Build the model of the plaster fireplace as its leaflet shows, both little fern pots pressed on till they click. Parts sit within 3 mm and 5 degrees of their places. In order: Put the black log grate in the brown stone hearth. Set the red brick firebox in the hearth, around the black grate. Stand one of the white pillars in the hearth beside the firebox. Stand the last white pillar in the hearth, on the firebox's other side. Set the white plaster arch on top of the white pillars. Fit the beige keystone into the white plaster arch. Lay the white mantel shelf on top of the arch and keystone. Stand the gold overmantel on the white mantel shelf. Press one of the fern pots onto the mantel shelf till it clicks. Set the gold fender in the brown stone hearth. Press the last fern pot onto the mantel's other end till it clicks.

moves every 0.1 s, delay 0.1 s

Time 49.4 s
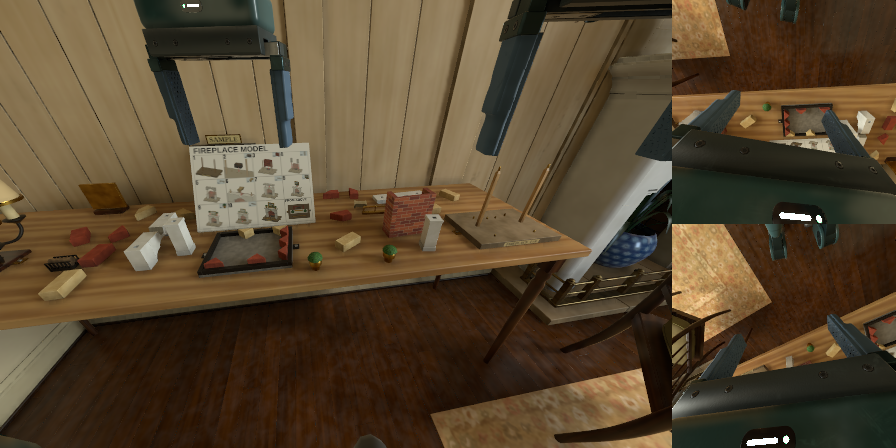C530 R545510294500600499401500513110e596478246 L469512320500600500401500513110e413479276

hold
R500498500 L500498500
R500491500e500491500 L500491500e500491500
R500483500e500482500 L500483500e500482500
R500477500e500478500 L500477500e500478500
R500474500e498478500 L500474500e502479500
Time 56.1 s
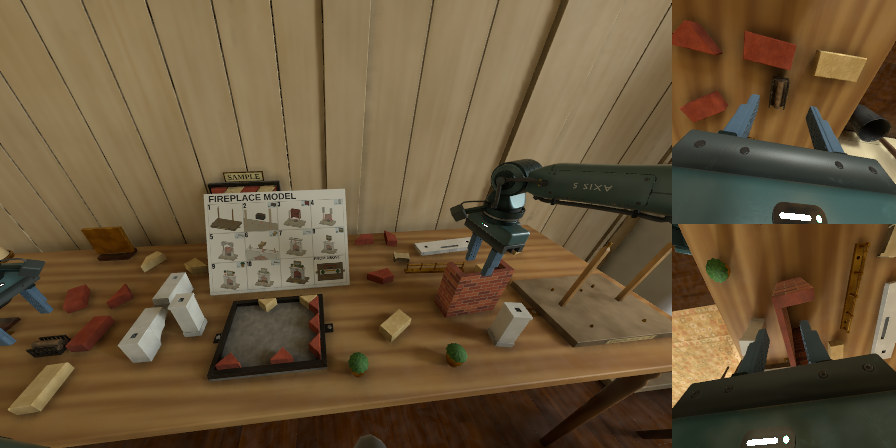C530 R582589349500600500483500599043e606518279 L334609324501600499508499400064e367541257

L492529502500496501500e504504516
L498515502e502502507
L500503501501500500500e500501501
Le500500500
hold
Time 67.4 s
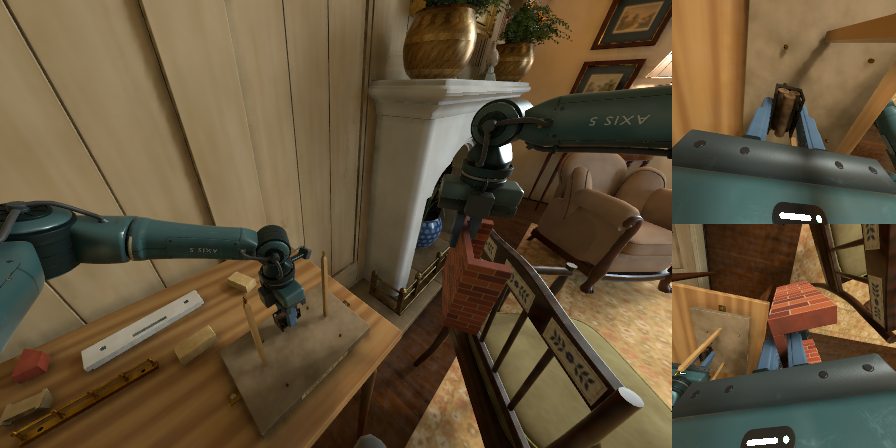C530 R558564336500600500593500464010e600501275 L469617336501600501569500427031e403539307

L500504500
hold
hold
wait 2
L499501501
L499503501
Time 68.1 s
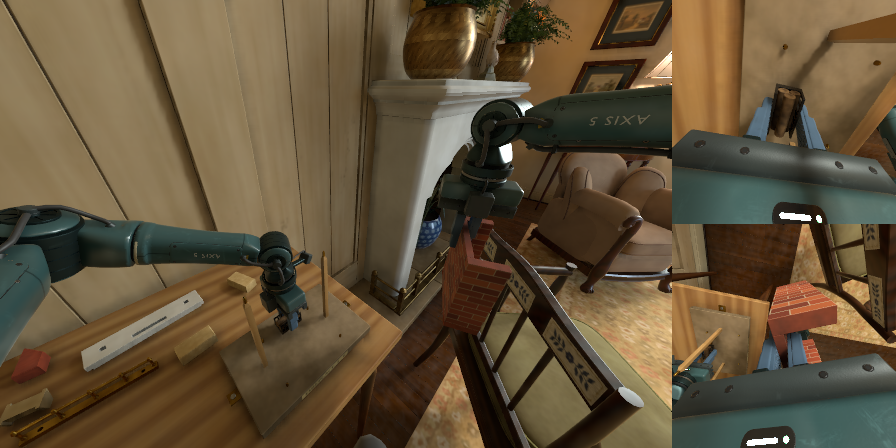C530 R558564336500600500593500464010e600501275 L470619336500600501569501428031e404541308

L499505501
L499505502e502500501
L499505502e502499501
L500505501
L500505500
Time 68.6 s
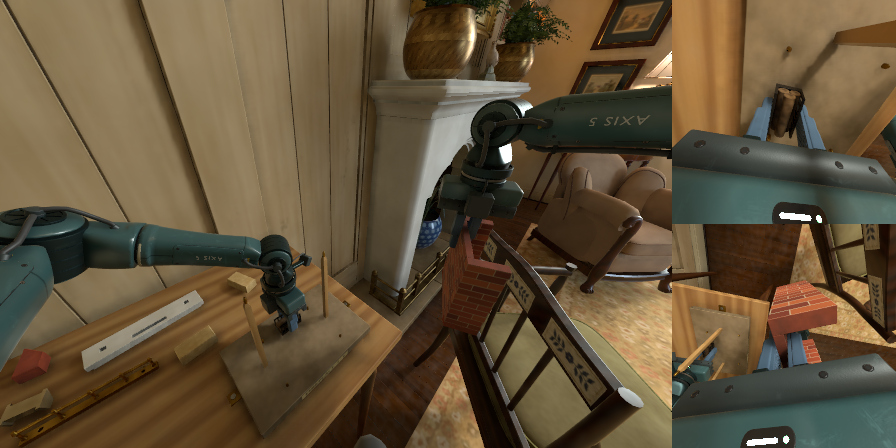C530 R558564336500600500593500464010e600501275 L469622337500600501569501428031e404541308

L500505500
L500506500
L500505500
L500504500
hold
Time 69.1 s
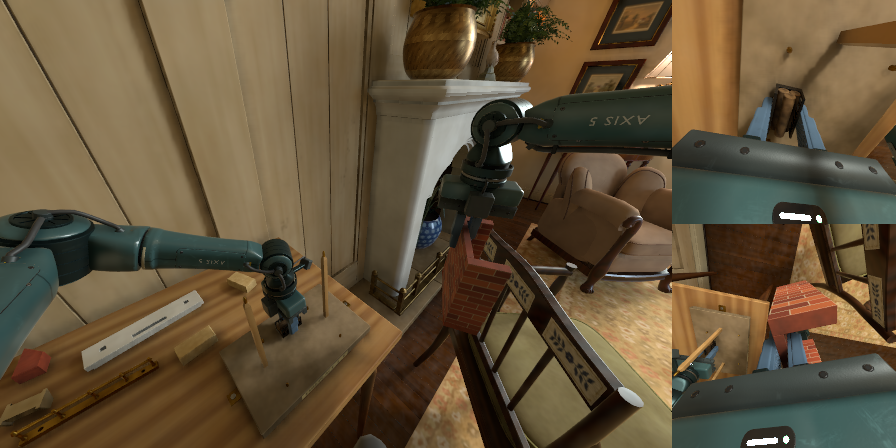C530 R558564336500600500593500464010e600501275 L469625337500600501569501428031e405542309

L500500500
hold
hold
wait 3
L500500500500500500519
hold
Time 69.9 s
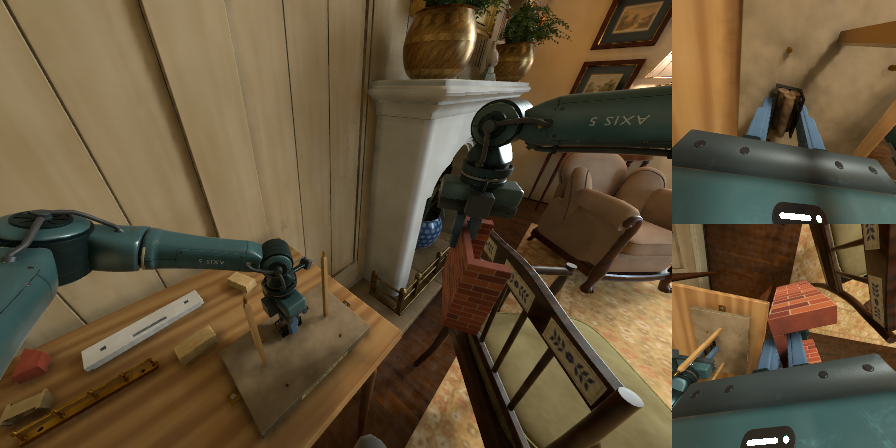C530 R558564336500600500593500464010e600501275 L469624337500600501569501428031e405542308

hold
hold
R500497500 L500499499
R500491499500502500500 L500492499
R499483498500505500500 L499484500500500499518
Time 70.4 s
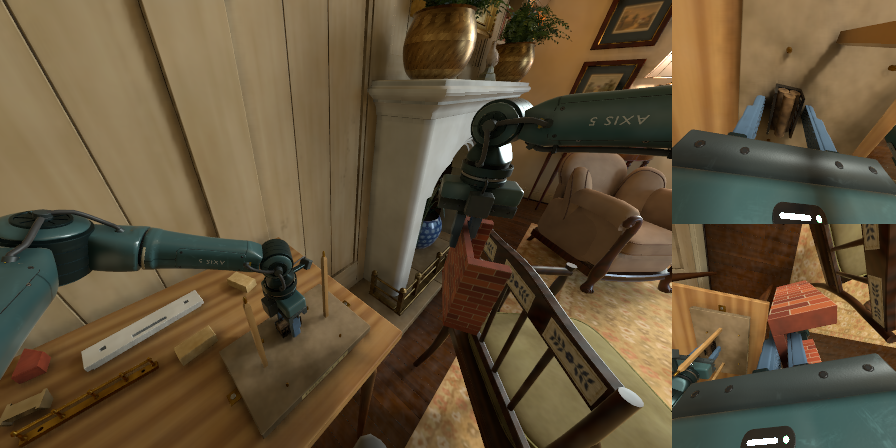C530 R558564336500600500593500464010e600501275 L469624337500600501569501428050e405542308

R499471496499511500500 L499475500
R499461496499516500500 L499469500500500500500
R498456496500518500500 L498470503
R498458496500518500500 L496478506
R498467497500513500500 L496494515
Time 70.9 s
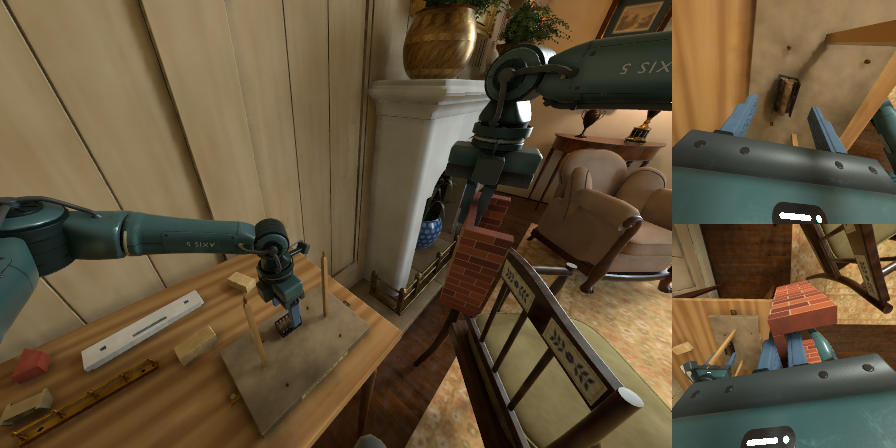C530 R558548335500600500583500444010e597495271 L468611337501600502569501428068e402537307

R499479498500507500500 L498508523
R499490499500503500500 L503509522
L505502517
L503499510
hold
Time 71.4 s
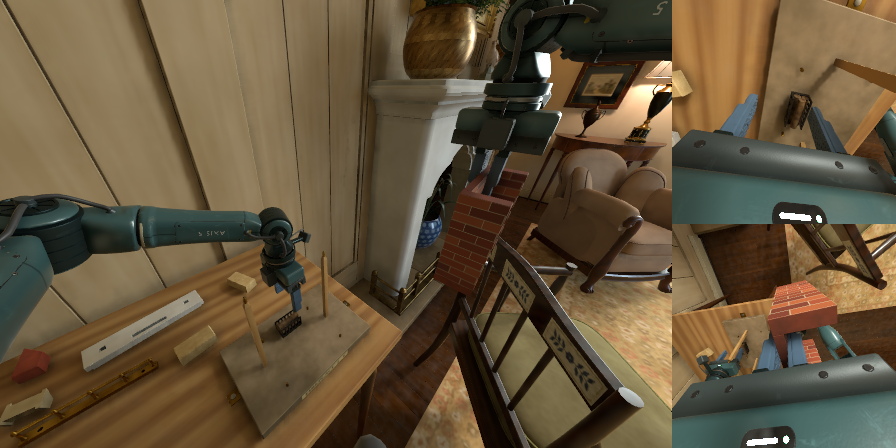C530 R557538334500600500574500433010e595491269 L468611346501600501569500428068e406538309

L500500500
hold
B500500501
B499499509
B498499525
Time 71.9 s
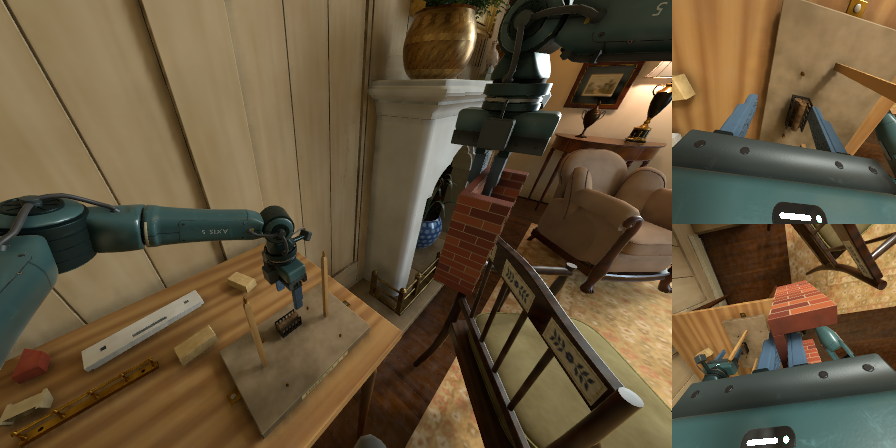C530 R557538334500600500574500433010e595491270 L469611348501600501569500428068e406538309

B497498542
B496497555
B496496562
B496496565
B496496562
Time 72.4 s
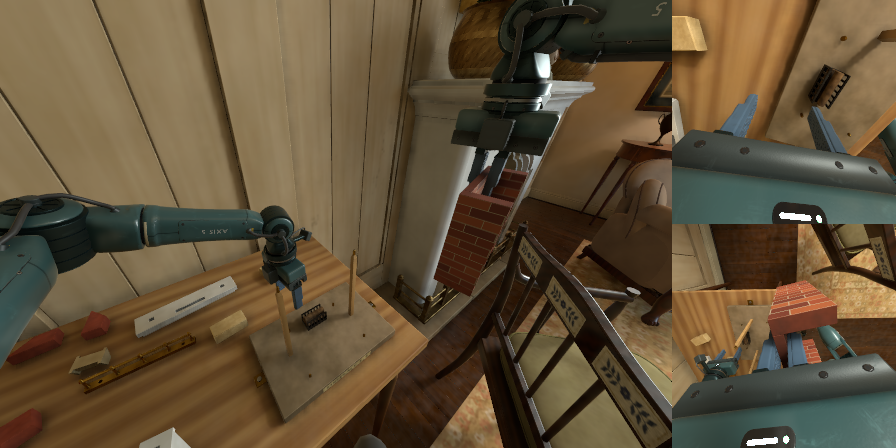C530 R557538334500600500574500433010e595491270 L469611348501600501569500428068e406538309

L500500500 B496497552
R501498499500500501500 B497498538
B498499522
B500500511
B503501514
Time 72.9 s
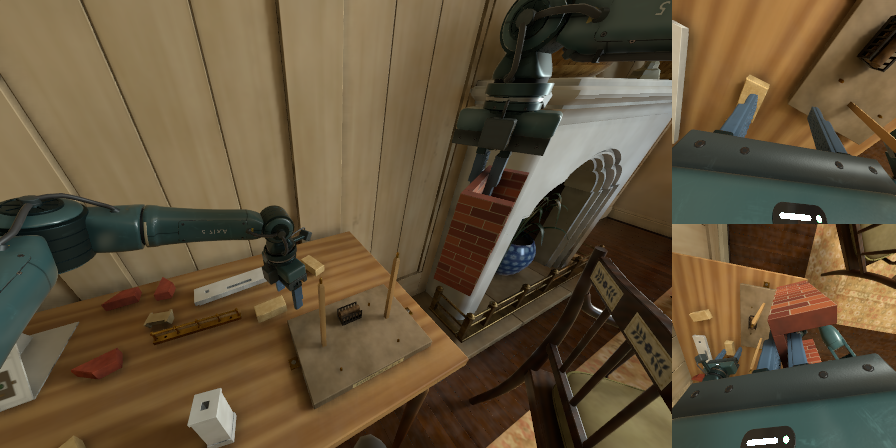C530 R557538334500600501574500433010e595491269 L469611348501600501569500428068e407538309

B507503530
B510505547
B512506559
B512507564
B512507564
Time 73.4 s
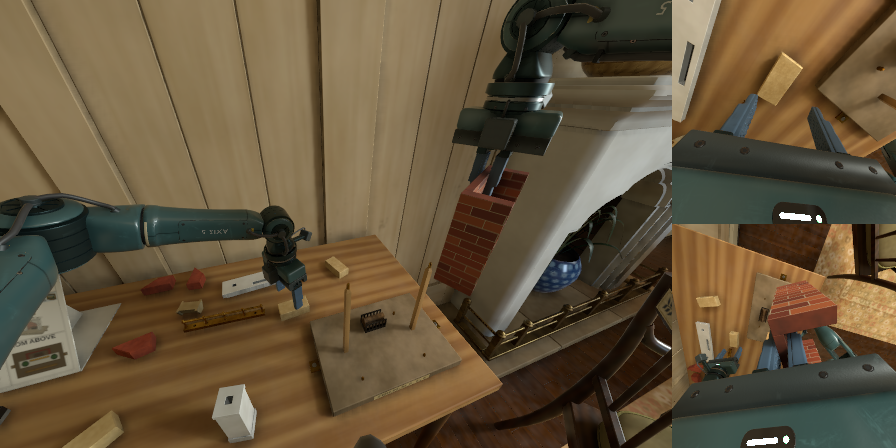C530 R557538334500600501574501433010e594491272 L469611348501600501569500428068e404538308

B511506558
B509504548
B506503533
B503501516
hold
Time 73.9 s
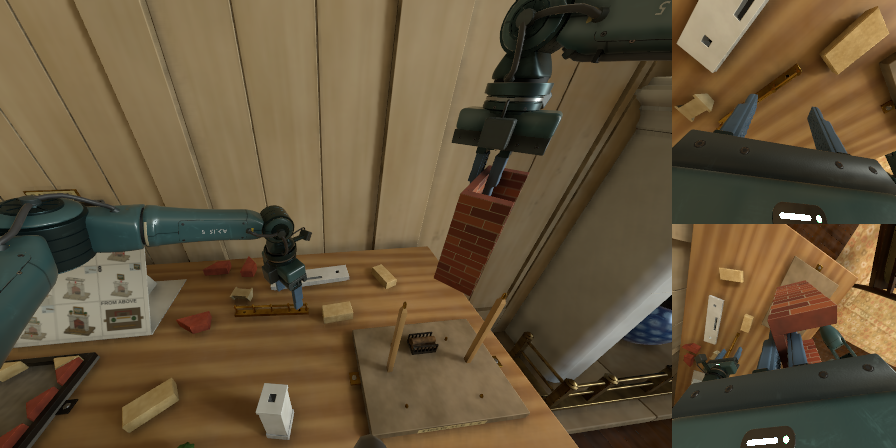C530 R557538334500600500574500433010e595491270 L469611348501600501569500428068e406538308

hold
hold
R499499500
hold
hold
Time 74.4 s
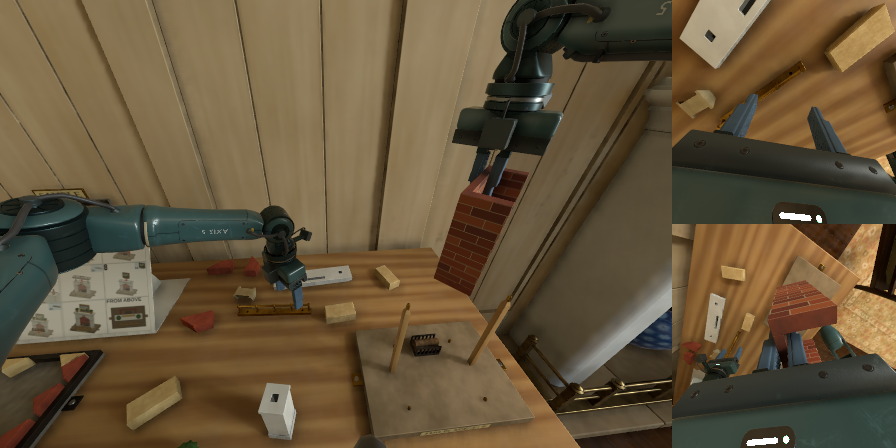C530 R557538334500600501574501433010e595491269 L469611348501600501569500428068e407538309

R501504504
R501512508500502500500
R502525510500507500500
R502535510499513500500
R502542506499518500500
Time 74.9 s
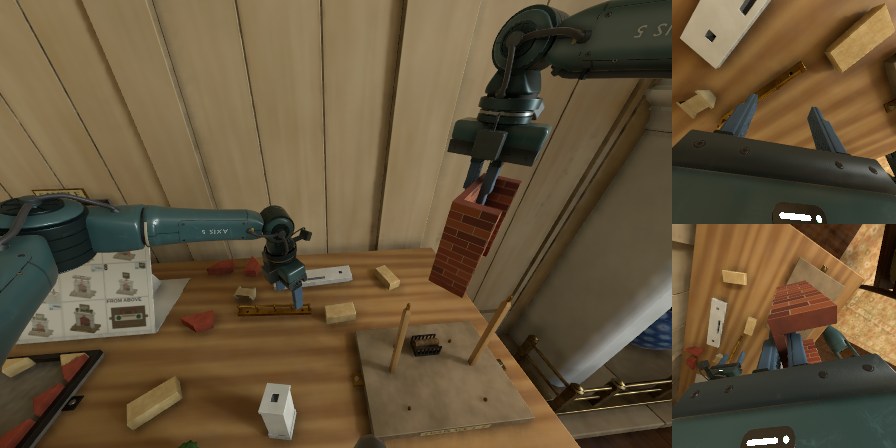C530 R558544337500600501571501430010e595493271 L469611348501600501569500428068e407538309

R501545502500522501500e509516508
R501544497500524501500e511516506
R500544494500524500500e510517506
R499544491499523500500e510519505
R498544489499522501500e512522505
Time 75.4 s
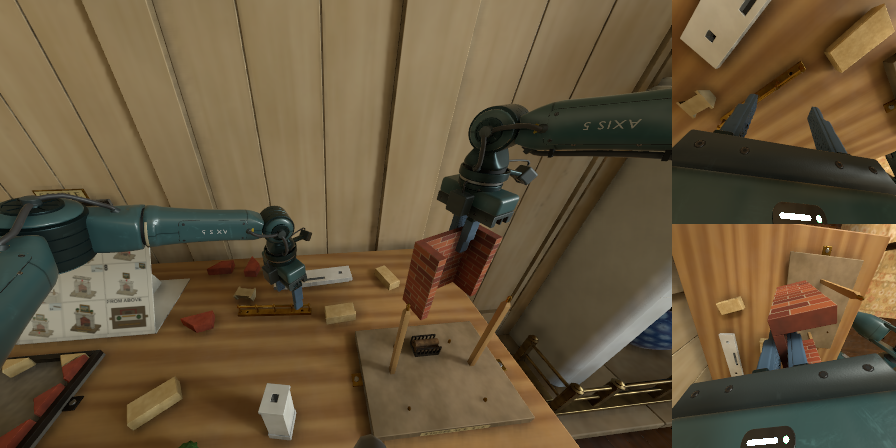C530 R558569337500600501537501407010e599501275 L469611348501600501569500428068e406538309

R499543488500517501500e512522505
R499541488500511500500
R499531491499506500500
R499520495
R499508498
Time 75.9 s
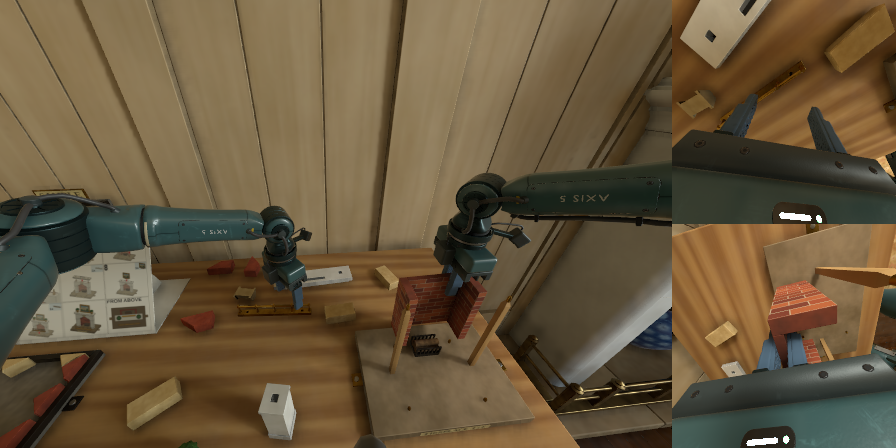C530 R558591331501600501510500400010e604511278 L469611348501600501569500428068e407538309

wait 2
R500499500
hold
R500500499
R500502498
R500504498e504507500
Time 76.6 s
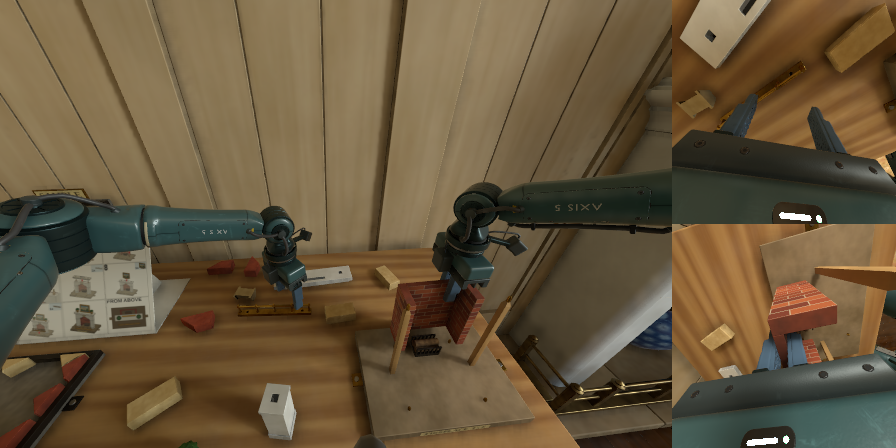C530 R557594331501600500510500400010e604512279 L469611348501600501569500428068e407538309

R500505498500501501500e504509501
R500504498e504508500
R499504499e502507501
R499504499
R500504500500500500500
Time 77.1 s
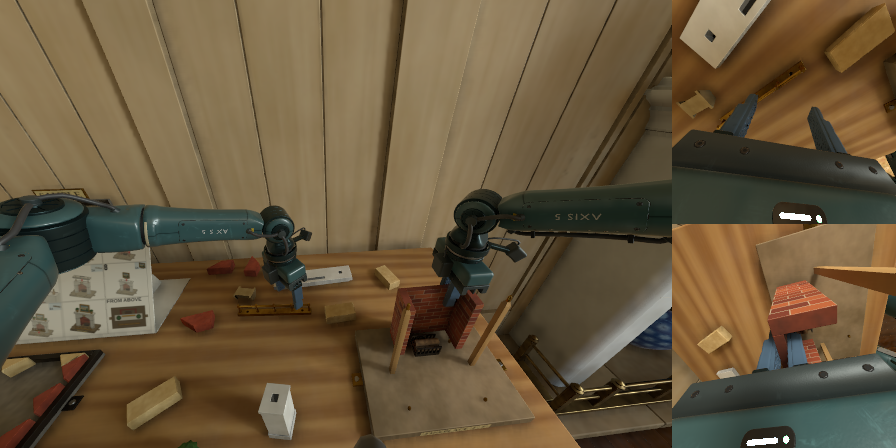C530 R557596330500600500509500400010e606516279 L469611348501600501569500428068e407538309

R500505499
R500507499
R500498500
hold
R501494500500500500500
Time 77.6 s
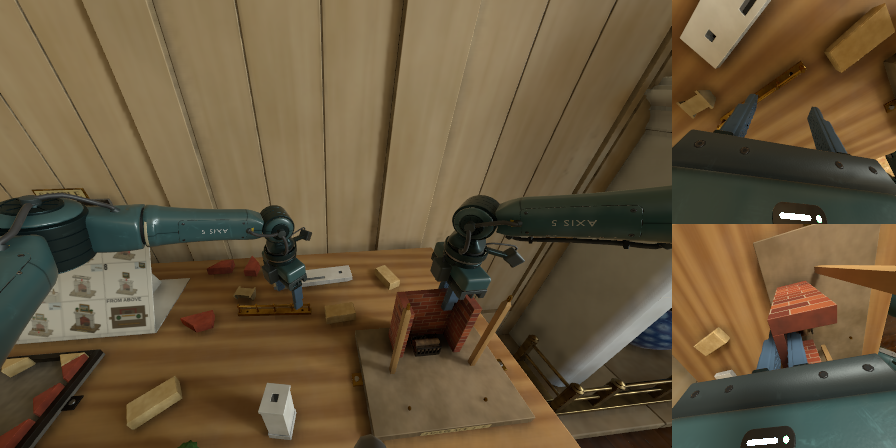C530 R557598330500600500509500400010e606516279 L469611348501600501569500428068e407538309

hold
hold
R499499500
R499498500500500500500
R500497500
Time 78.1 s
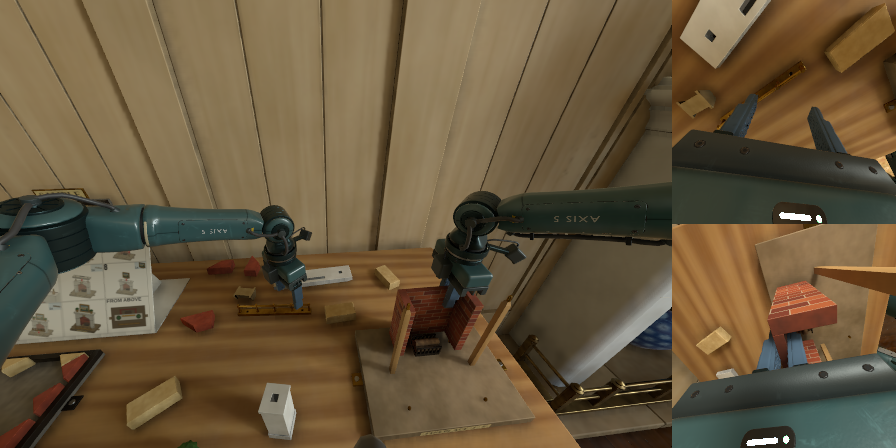C530 R557597330500600500509500400010e606516279 L469611348501600501569500428068e407538309

R500496500499500500500
R499497500498500500500
R499500501498500500500
R500503500
R500504500499500500500
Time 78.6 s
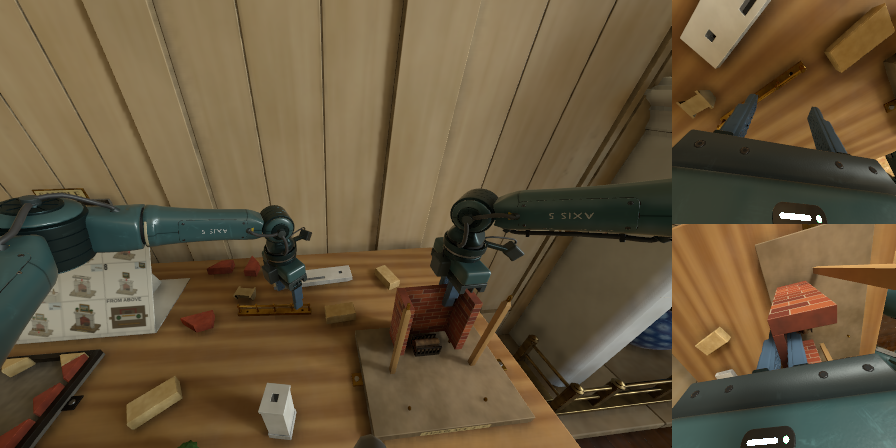C530 R557597330501600498509498400010e605516280 L469611348501600501569500428068e407538309

R500504500
R500505500
R501505499
R501505499
R500504500
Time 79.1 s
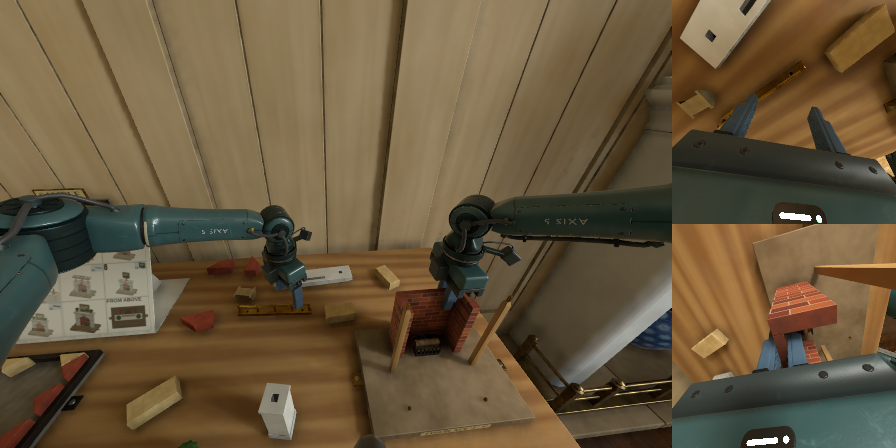C530 R557600330501600498509498400010e605517281 L469611348501600501569500428068e407538309

R500502500
hold
hold
R500499500500500500500
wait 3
R500500500500500500518
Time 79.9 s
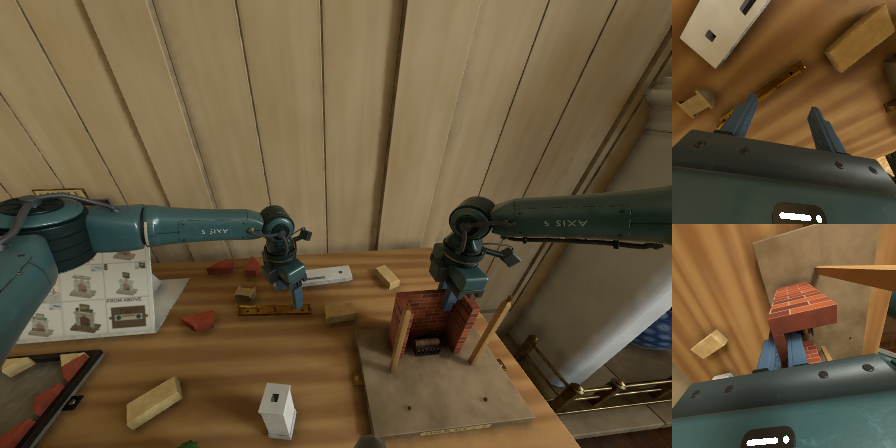C530 R557600330500600498509498400010e605518281 L469611348501600501569500428068e407538309

hold
hold
hold
R500499500 L500500499
R500494500500500499500 L501498494499499501500
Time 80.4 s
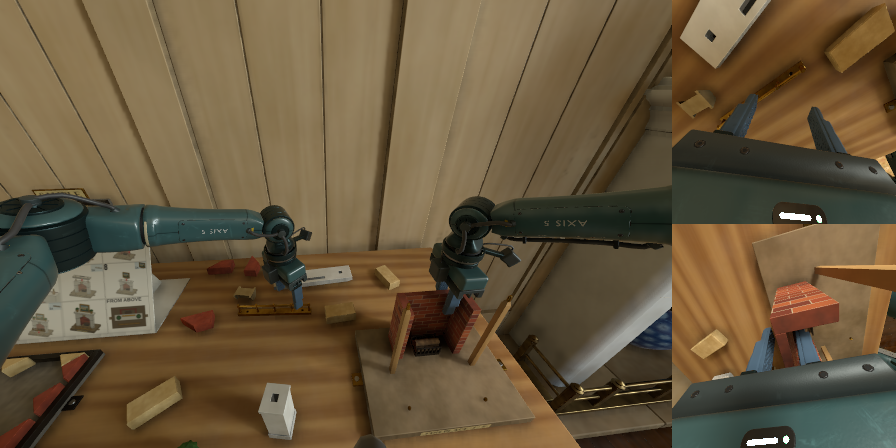C530 R557600330500600498509498400028e605518281 L469611348501600501569500428068e407538309

R500486500 L502496487497497503500
R499476500 L503493476493492506500
R499467500500500500540 L504491467488488510500
R497462501500501502500 L505489464484484513500
R494460503499503505500 L505487463481481514500
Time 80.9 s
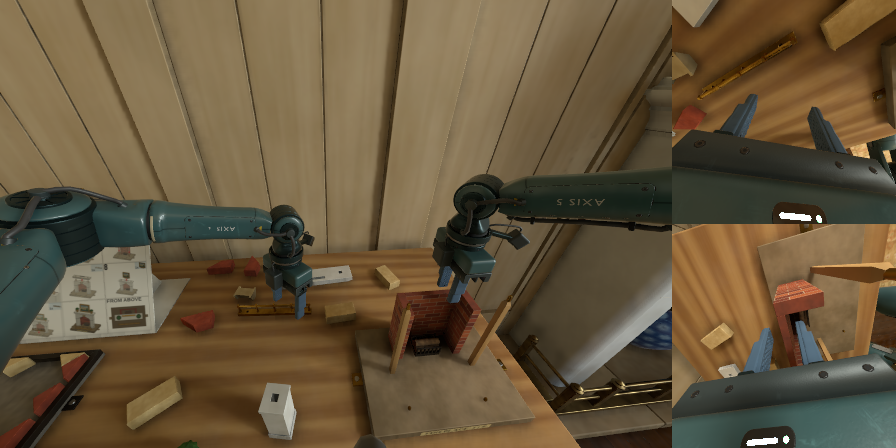C530 R557591330501600498509498400032e605514279 L470608338493599491577500436068e409536310

R485464506499505509500 L506486463478480513500
R474472509500506513500 L507487463477481511500
R464484513500507514500 L507490463477481509500
R459493515500508514500 L507494461476480508500e502510501
R466498513500506510500 L505501462478482506500
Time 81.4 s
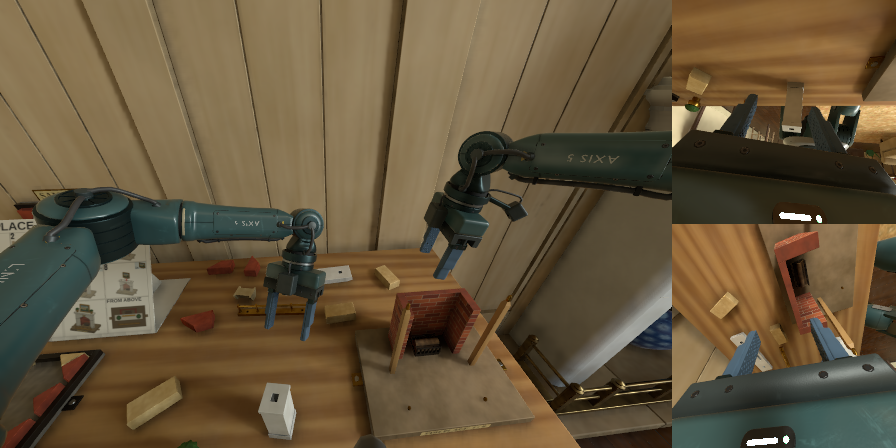C530 R544574335481598498499498400068e603511279 L474601316483581444596500471068e418537314

R478500509501503506500 L503508463481485503500
R489501504 L501511472488490501500
L500510481494495501500
L500506490
L500503497
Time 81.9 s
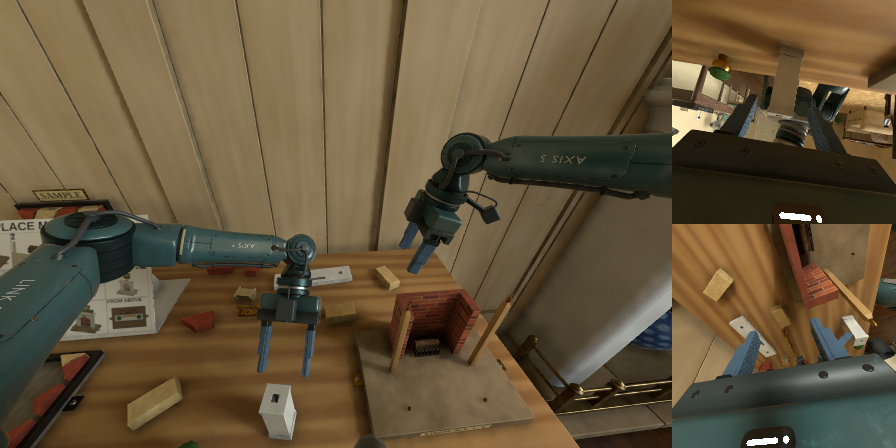C530 R536574339473596500494499400068e600513283 L475606300493564424600501491068e415545313

hold
hold
L500503497
L499506492500501499500
L497511486
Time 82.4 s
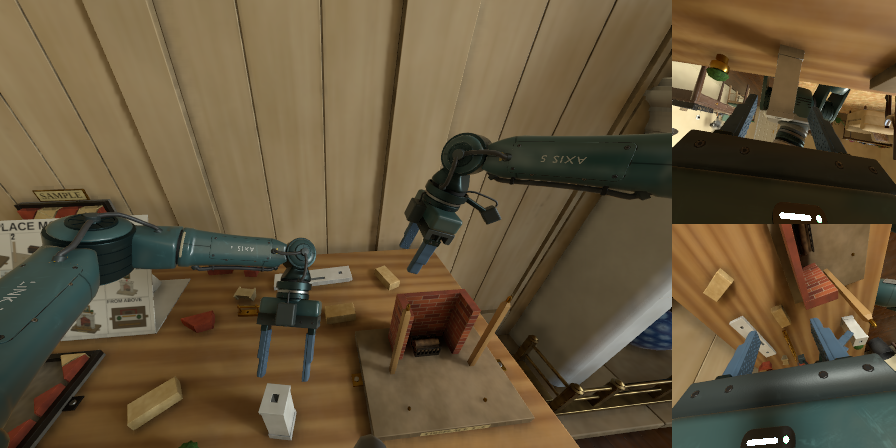C530 R536574339473596500494499400068e600513283 L475607300493564424600500491068e415546313

L497515482500501500500
L497517480500501500500
L498516481
L499513484
L499508490
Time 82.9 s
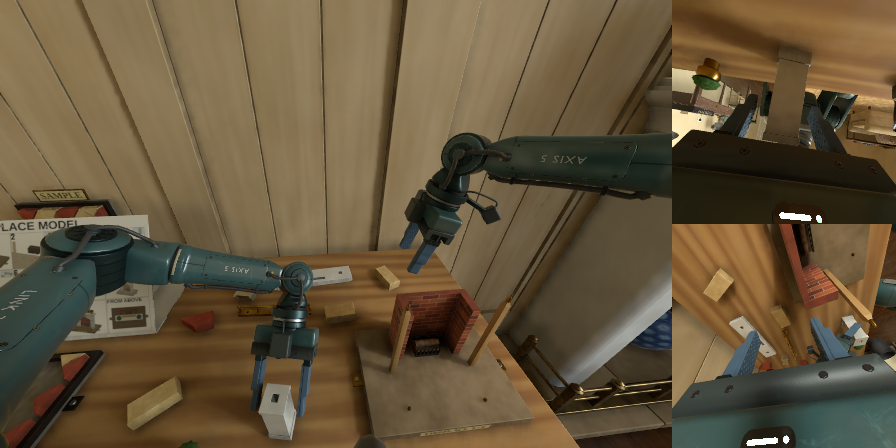C530 R536574339473596500494499400068e600513283 L474615289492564424599500489068e412550312

L499504495
hold
hold
hold
L500500500500500500460
L500500500500500500460
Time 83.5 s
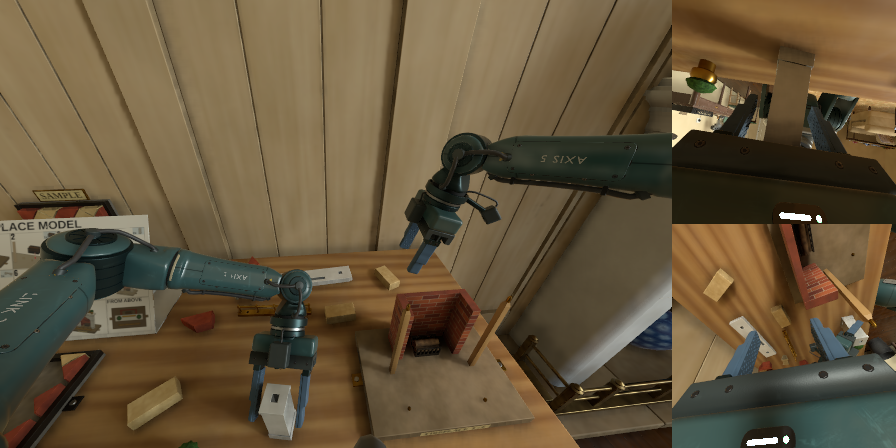C530 R536574339473596500494499400068e600513283 L473617287492564424599500489068e412551311

L500500500500500500460
L500500500500500500460
L500500500500500500460
L500500500500500500462
hold
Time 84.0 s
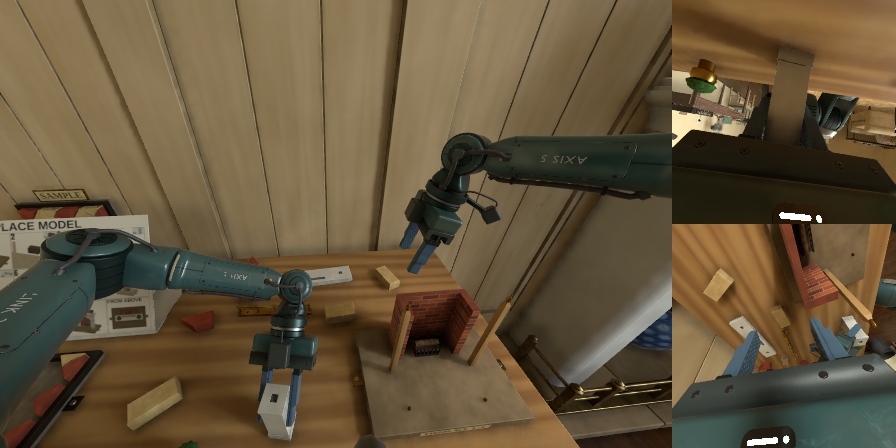C530 R536574339473596500494499400068e600513283 L473617287492564424599500489037e412551311

hold
R503499502500500501500 L500495500
R508497506500501502500 L500487500
R518492514500502504500 L500476502500503500500
R528487523501504508500 L499465504500507500500e503479503
R535485528501505510500 L498459510500514500500
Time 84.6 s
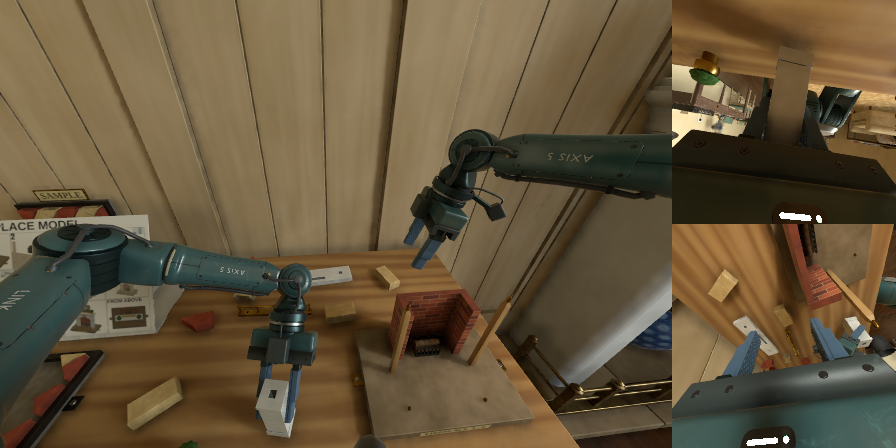C530 R540572342470595501493499400068e601514282 L473611288491565424599500488037e411548311

R537484529501506511500 L497458518499522500500
R531487525501505509500 L496462524499527500500e531473510
R522491518501503505500 L496466528500530500500e537462508
R512495510501501502500 L497469530500532500500e542456504
L498472532500532500500e542456499
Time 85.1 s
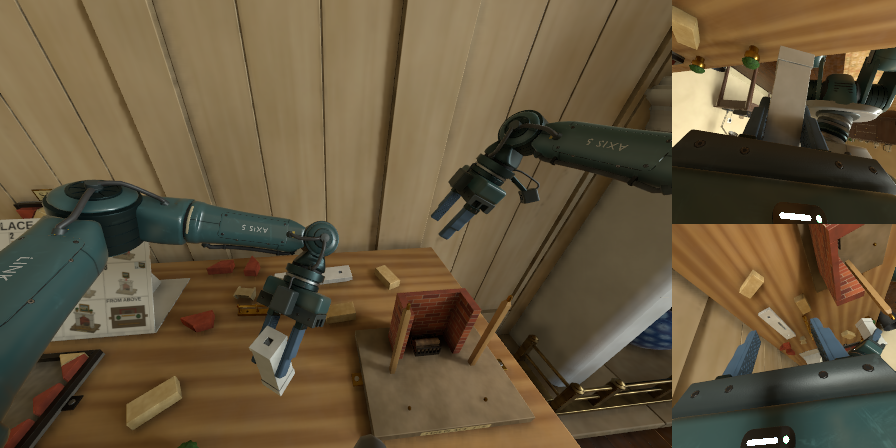C530 R556564355455589505485498401068e605519281 L471590298461564434586499449037e424532315

L499476532500532500500e539458494
L499478532501533500500e537461490
L500478533501534500500e534462486
L502478534500534500500e531463482
L504479534500533500500e523469483
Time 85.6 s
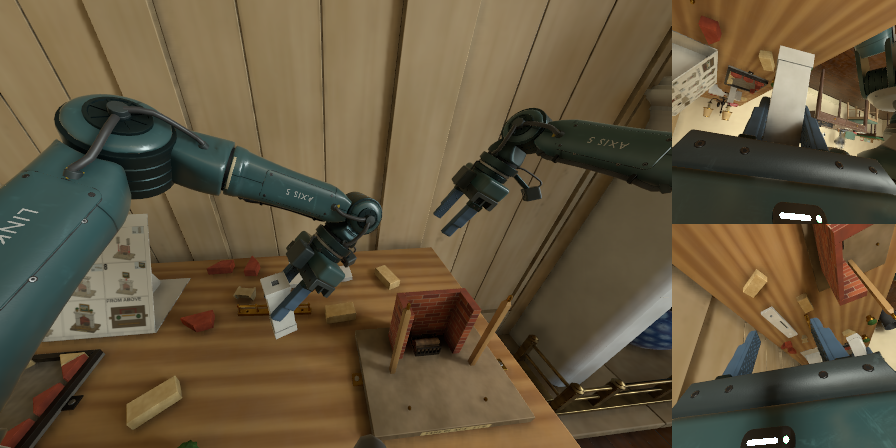C530 R557564356455589506485499401068e605519281 L471576315430564469540500409037e445510311

L504480534500534500500e511479487
R500500500 L505480534499534499500e501485491
L507480534499533499500e496487492
L509479534500533500500e493487492
L510480534500533500500e489487492
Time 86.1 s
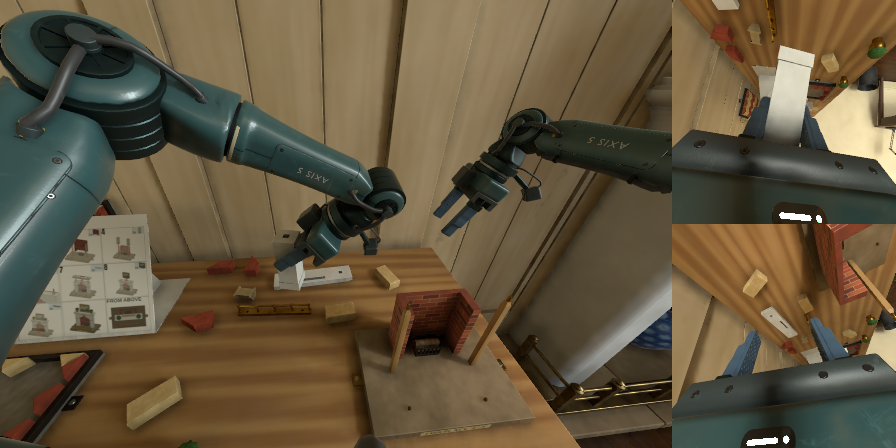C530 R557564356455589506485499401068e605519281 L474565334425565516479499402037e450498304

L511479534500533500500
L513478535500532499500
L515477535500532499500
L516477536500531500500e477499498
L518477536501529500500
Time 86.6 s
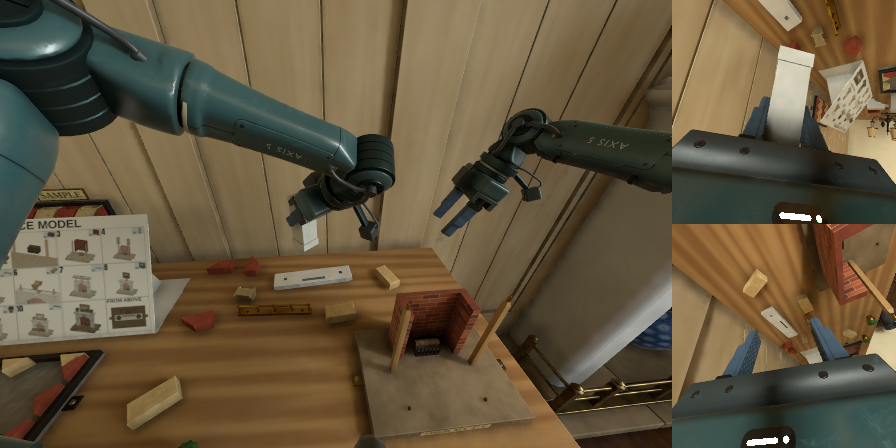C530 R557564356455589506485499401068e605519281 L479555351445565553431500428037e442493301

L519477536501526500500
L517483530500519500500
L512494520500511500500
L507500511500505499500
L503501504
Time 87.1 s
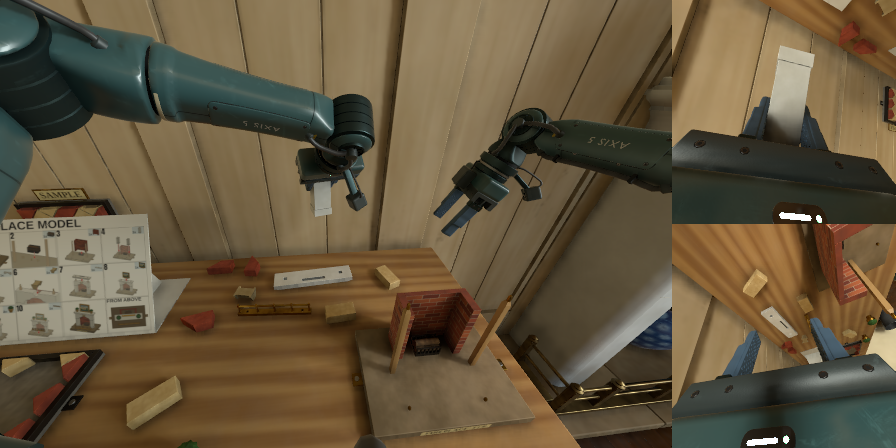C530 R557564356455589506485499401068e605519281 L488544369473565572406499466037e435494302

L501500500500500500500
hold
hold
B497498498
B489493491
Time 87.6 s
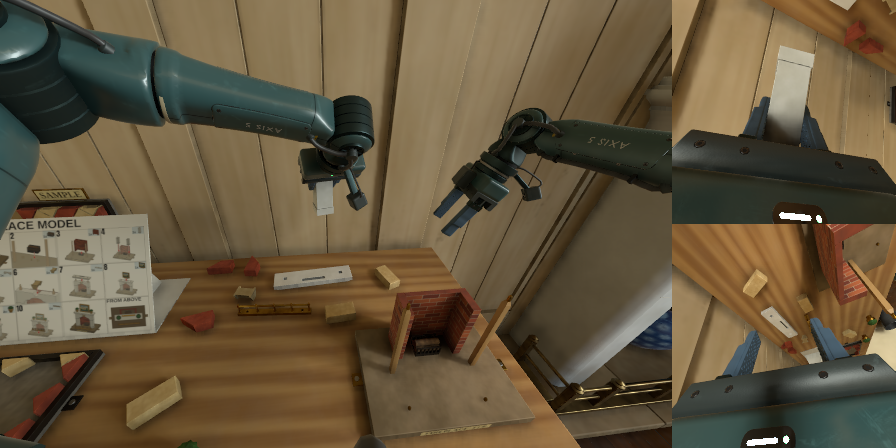C530 R557564356455589506485499401068e605519281 L490544371476565572405500468037e436495302

B476486482
B464479473
B455474466
B450471462
B448470461
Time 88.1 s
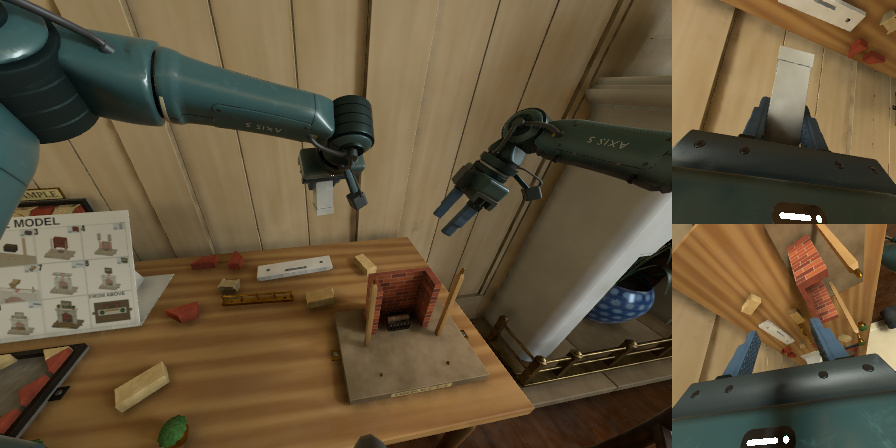C530 R557564356455589506485499401068e605519281 L490544370476565572405500468037e436495302

B450471462
B455474466
B462478472
B473485480
B485492488
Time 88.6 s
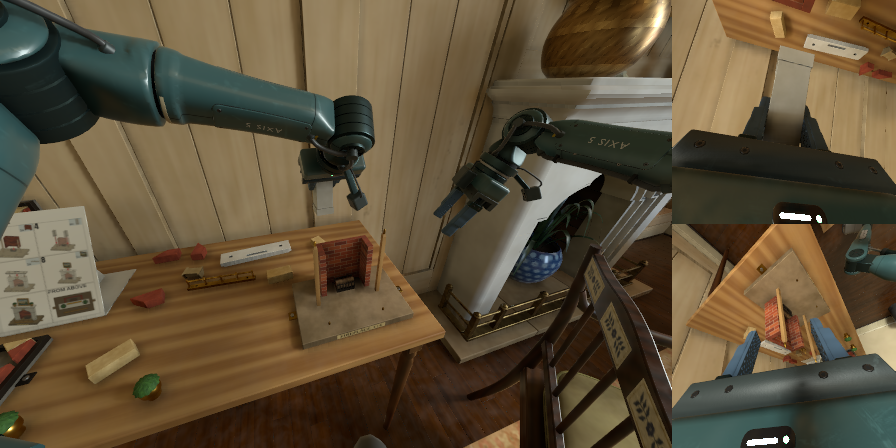C530 R557564356455589507484499401068e604519282 L490544371475564572405500468037e435495303

hold
hold
hold
hold
hold
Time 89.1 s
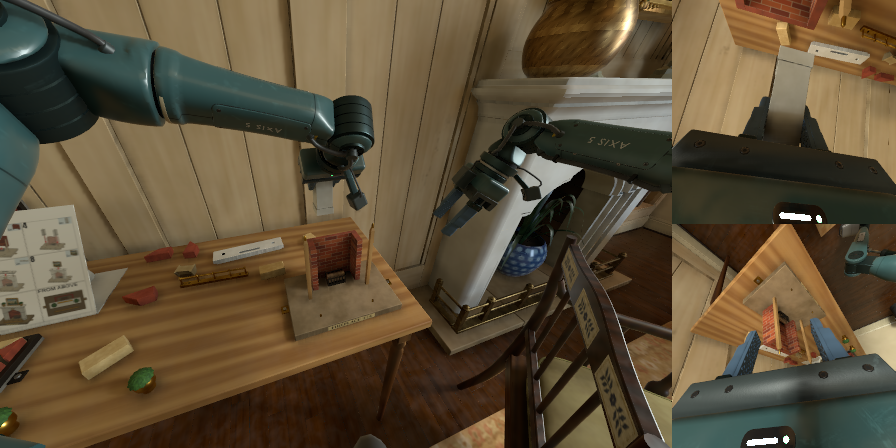C530 R557564356455589506485499401068e605519281 L490544370476565572405500468037e436495302

hold
hold
L507502500
L516505500
L531507501
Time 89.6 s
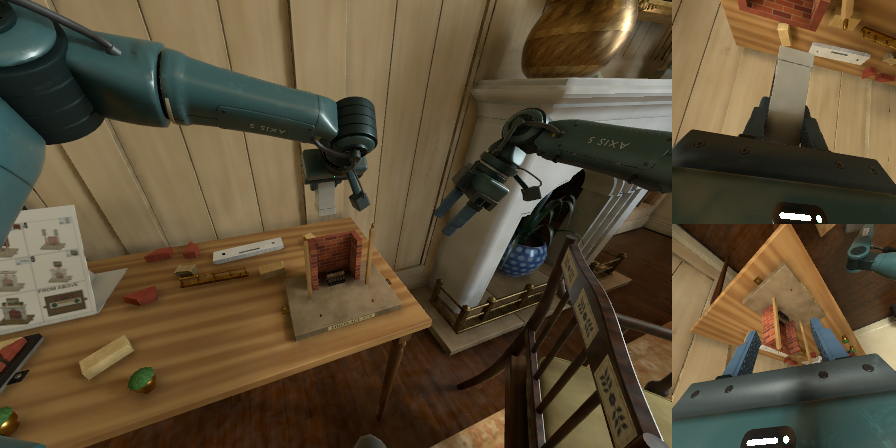C530 R557564356455589506485499401068e605519281 L492545371476565572405500468037e437495302

L543507504
L551504507501500500500
L550502510
L541505510
L528510509
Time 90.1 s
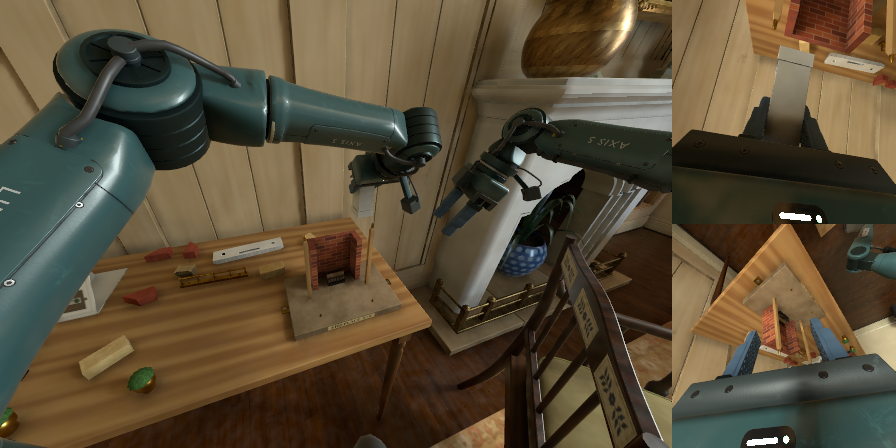C530 R557564356455589506485499401068e605519281 L515548374475564572405500468037e459501305

L514514506
L505515503
L501509501
hold
L500499499
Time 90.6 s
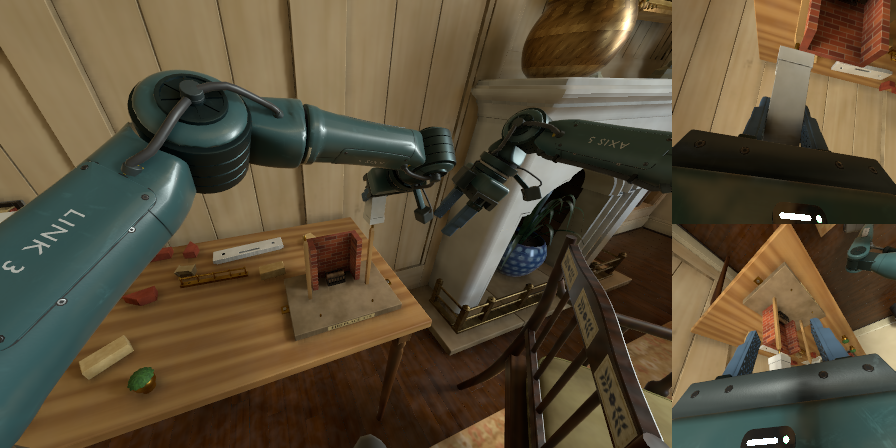C530 R557564356455589506485499401068e605519281 L521554376475564573405500468037e467508306

hold
L500500500
L500502500501500500500
L499504499
L499505499501501499500
L500505500
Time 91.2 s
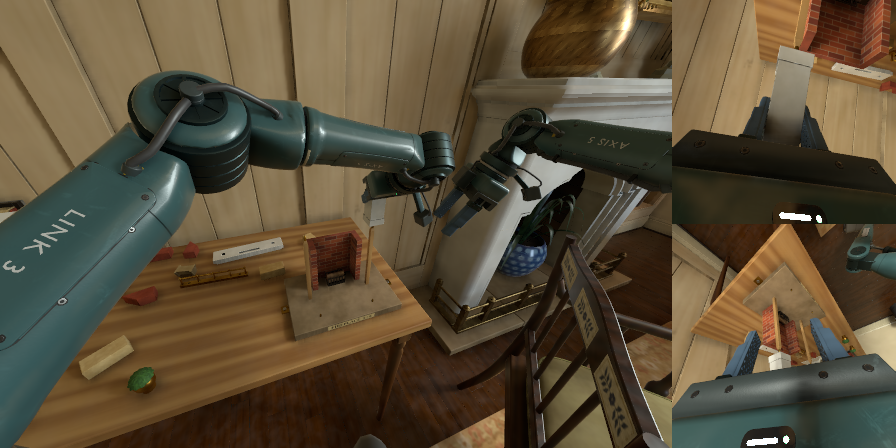C530 R557564356455589506485499401068e605519281 L521555376476563573405500468037e467508306

L500505500
L500505500
L500506500
L500505500
L500503500
